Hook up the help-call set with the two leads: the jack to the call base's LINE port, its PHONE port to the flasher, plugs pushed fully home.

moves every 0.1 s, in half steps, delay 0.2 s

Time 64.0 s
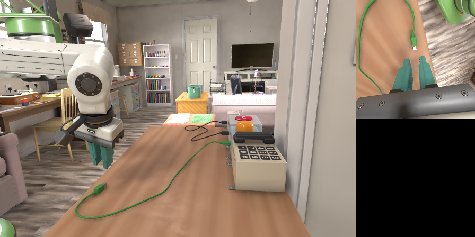C514 R452559385486592536406476523018e376490375

hold
hold
R499502501496500496500
R497506500492502491500
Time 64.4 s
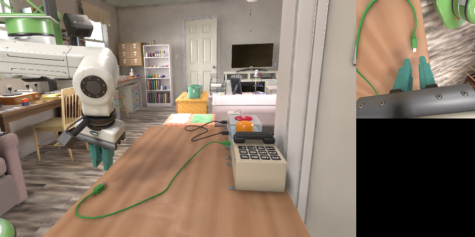C514 R452560385484592535405476521018e378490375

R493510498486504485500
R492514500481506480500
R489518500477506475500
R489520500476508471500e432500506
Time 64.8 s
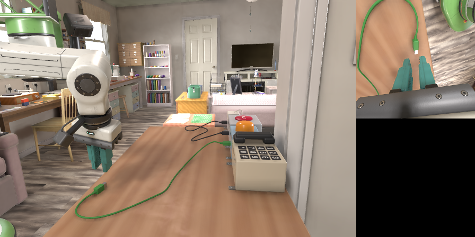C514 R451562385494596527404487525018e370490375

R489520500476510471500
R489518500474510472500
R490520501473512474500
R490518501474512475500
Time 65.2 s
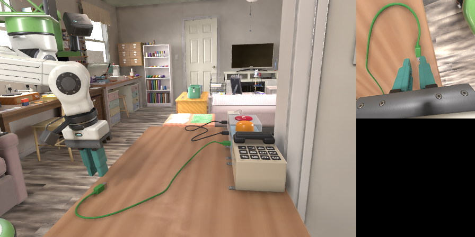C514 R448566384515599508406512531018e355492377

R489518500474512475500
R490518498474512475500
R492518500480512478500
R494516500485510484500
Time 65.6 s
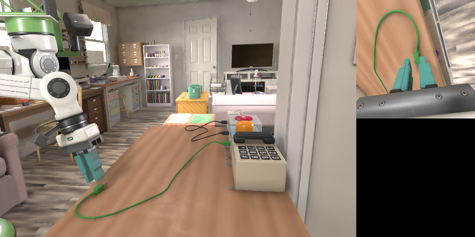C514 R446570385533594487413535535018e343500380

R497518500490506493500
R500522500
R503516497
R504508496
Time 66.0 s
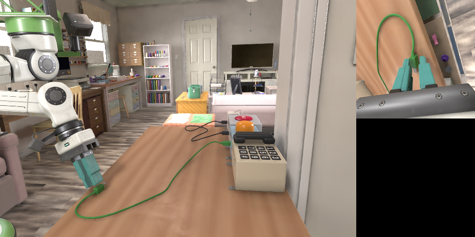C514 R446574385538590479418544536018e340509382

R509504495
R513504493500500500500
R513504493
R512506492501498501500
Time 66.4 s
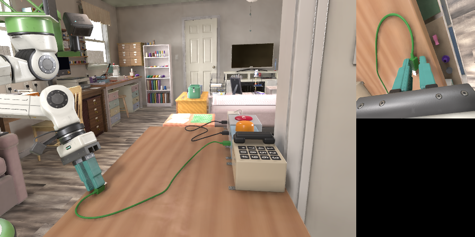C514 R447575384539590479418544536018e341510382

R509506495512496508500
R506506497525492512500
R504502496529490514500
R503500497532492514500
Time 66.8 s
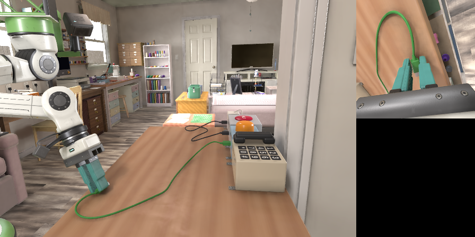C514 R449576383536593488415537537018e344507380

R504500499534494512500
R504500499534494512500
R503500497534494512500
R503500497532496514500
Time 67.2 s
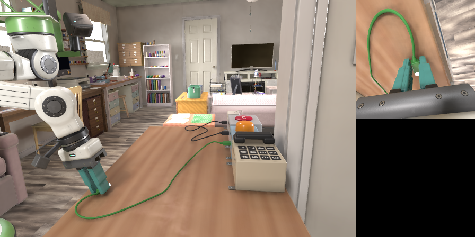C514 R450576382525595515410518539018e350500378

R503500497534498512500
R503500500532500511500e533512494
R501498501520500506500
hold
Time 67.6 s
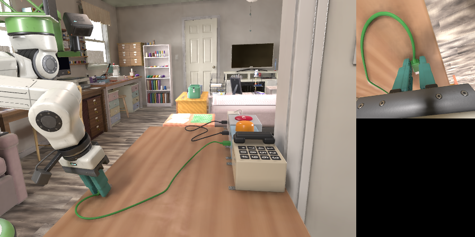C514 R451576382518591537409501540018e358502376

hold
R500500500500500500491
R500500500500500500491
R500500500500500500491
hold
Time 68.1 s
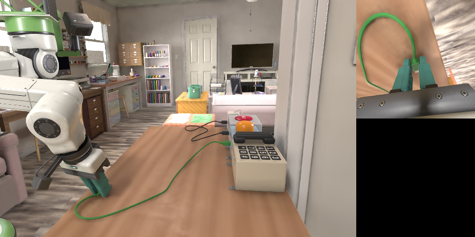C514 R451576382517591538408500540018e359503376

R500500500500500500492
R500500500500500500492
R500500500500500500493
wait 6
R499488501499504501500
R499472501499508501500
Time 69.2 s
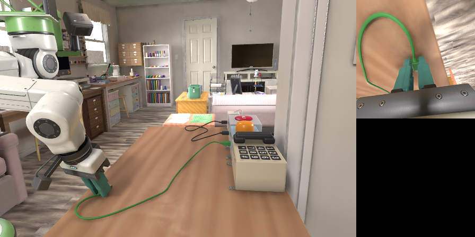C514 R451576382517591538408500540015e359503376

R504450507500514500500
R511440520501522499500
R525452548500526500500
R541472574500528500500e516472499
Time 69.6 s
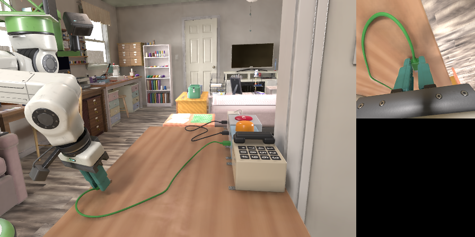C514 R451569383520591536412500547015e356498377

R552490594500526500500e530474497
R553496598500526500500
R555496600501526499500
R555500599501528499500
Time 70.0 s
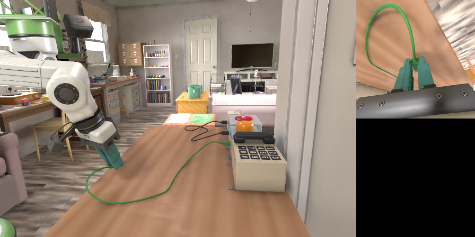C514 R460564399526591531423500564015e362492376

R553500598501528499500
R553500598500526500500
R553500598500526500500
R555500597500528500500
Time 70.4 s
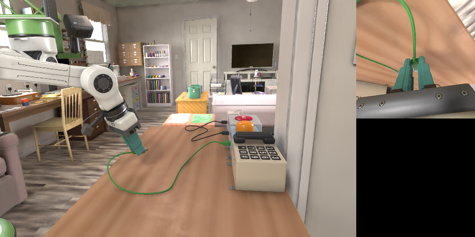C514 R472564420532591526437500578015e376492375

R555500597501528499500e599522512
R553500598501526499500
R552498597500526500500
R553500595500528500500
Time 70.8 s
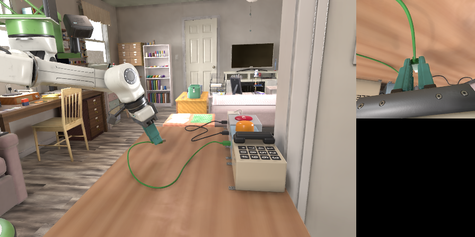C514 R483564441537591519453500588015e398497378

R555500597499528499500
R553500598500526500500e618518562
R552498597500526500500e614510572
R553498595501526499500e608512580
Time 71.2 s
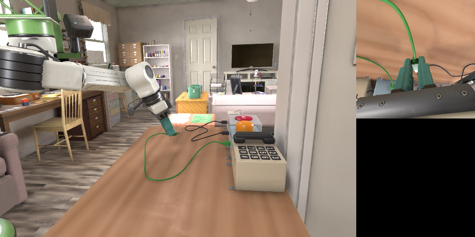C514 R495564462540591511471501596015e423502389

R558498594501526499500e598512587
R559502590500526500500e592512592
R565506576499524499500e578512592
R570512558499524499500e562516584
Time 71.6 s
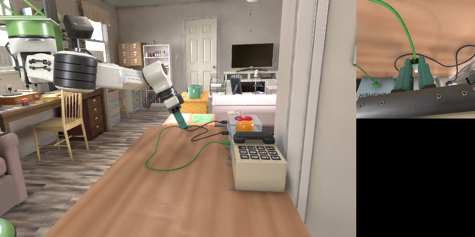C514 R507564482541591504490500599015e444504407

R574510535501520499500e546508569
R573518519501518499500e535514558
R573516505501514499500e524508543
R568518497501512499500
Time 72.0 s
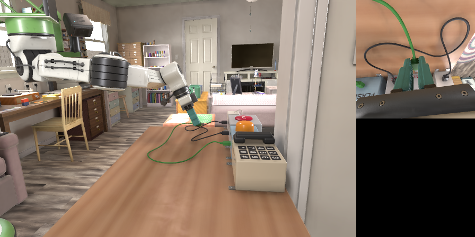C514 R522567493541591497506501600015e455507423

R553512492500510500500
R536508494499506499500
R519504496
hold
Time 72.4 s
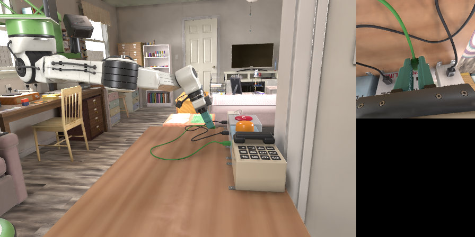C514 R534570493540591493515501599015e458509430

hold
hold
R506496497501502499500
R513494493
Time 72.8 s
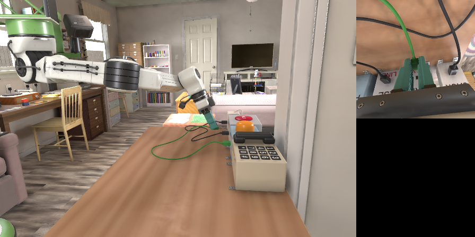C514 R536570492541591493515501599015e458509430

R519494494
R520496495
R519498496
R519498496
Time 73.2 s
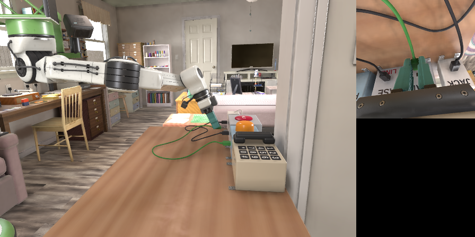C514 R539570491541591493516500599015e459509431

R519498496
R519500496
R521500496
R521500496501500499500e504496510
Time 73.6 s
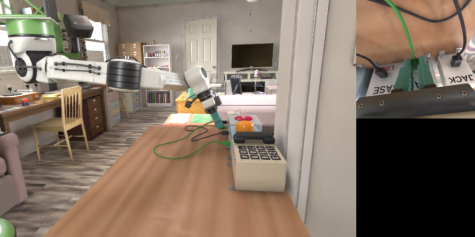C514 R543569491541591493516500599015e460509433

R516500496e503496506
Re501498501
hold
hold
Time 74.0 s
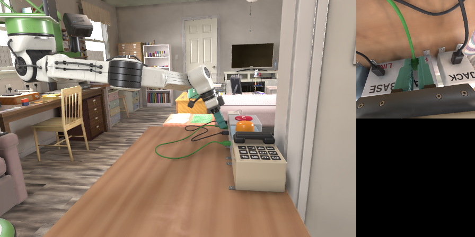C514 R545569491541591494516500599015e460508434

R516500496499500496500
R521502494
R523502495499500493500
hold
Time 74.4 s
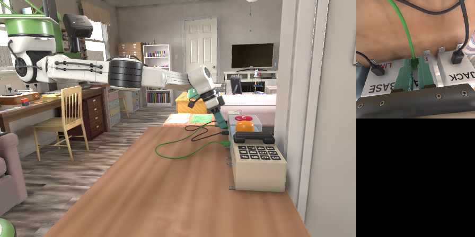C514 R546570490541591493516500599016e461509435

hold
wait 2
R506500497500500497500
R499498499500500500500
R497498500
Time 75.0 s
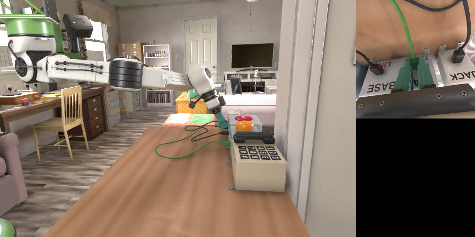C514 R547570490542591493516500599015e461509435

hold
hold
R497498500500502500510
R497498500500502500508
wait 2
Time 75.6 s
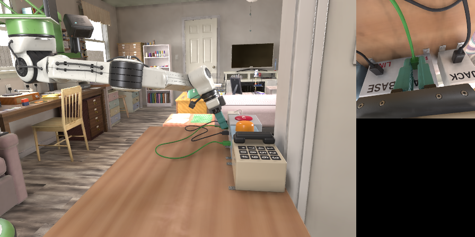C514 R547570490542591493516500599015e461509435

hold
R499500499
hold
hold
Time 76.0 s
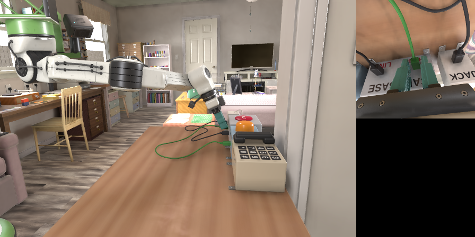C514 R546570490542591493516500599023e460509434

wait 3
R493488501
R486474502
R472456502e495470480
R456444503500500500517
R434438499
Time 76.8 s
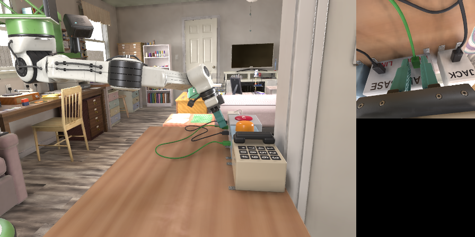C514 R543565491542591493516500599023e460506432

R417438496
R412446494e473466448
R419452496e477468461
R441466498e484478474
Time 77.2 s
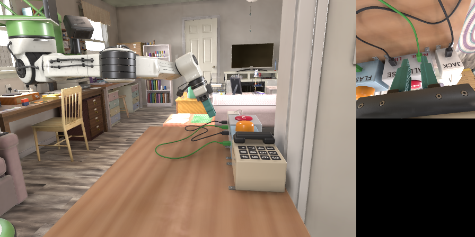C514 R529554490542590493516500599030e455499422

R463482499e489490483
R483488499e495494491
Re499496499
hold
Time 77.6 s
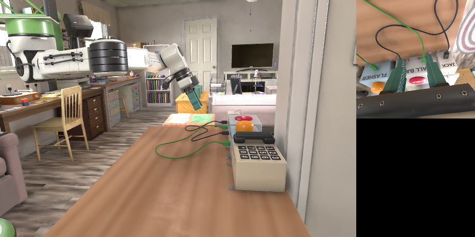C514 R519547490542590493516500599040e452496418

hold
hold
hold
R500500500
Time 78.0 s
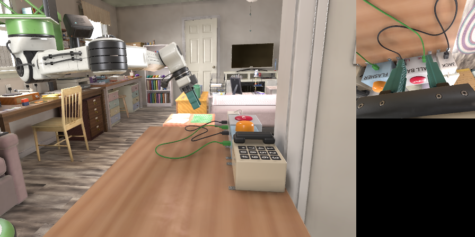C514 R518547490542591493516500599040e453495418

hold
hold
hold
hold
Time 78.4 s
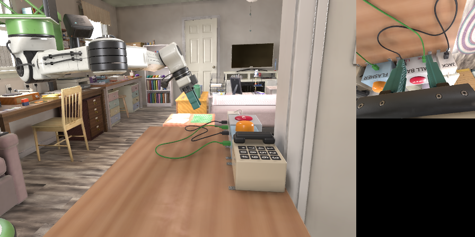C514 R518547490542591493516500599040e453495418

hold
hold
hold
hold
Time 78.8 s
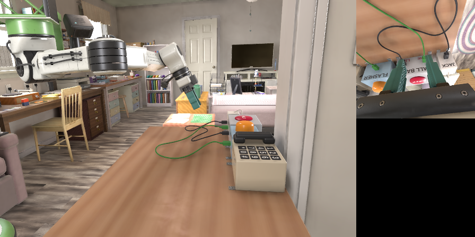C514 R518547490542591493516500599040e453495418

done
